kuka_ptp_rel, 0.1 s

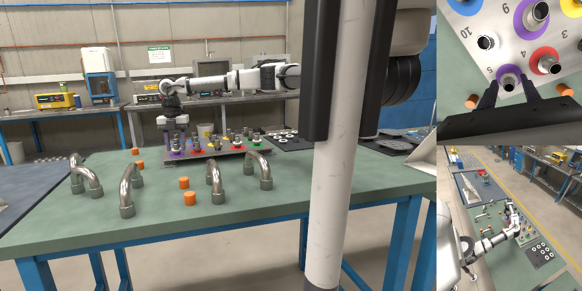R joints 0 91 -92 74 -88 88 -94, 733 370 59, 0 1 -100, -22 -98 0, 47. Torso joints 670. Base. Camera -144 342 313, 95 -15 -29, -17 -98 -6

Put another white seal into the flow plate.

PTP_REL {A1 0.00, A2 0.34, A3 0.25, A4 0.01, A5 0.26, A6 0.33, A7 0.00}
